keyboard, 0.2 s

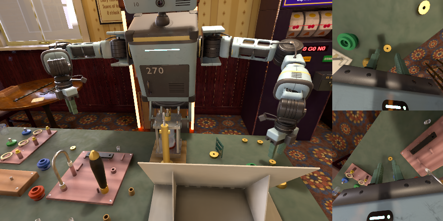R -467 384 758, 0 100 0, 78 0 -63, 26. L 428 523 565, 0 100 0, 92 0 38, 42. Base. Camera 1346, -2 47 88, 100 5 0

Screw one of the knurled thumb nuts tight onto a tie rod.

L> f9
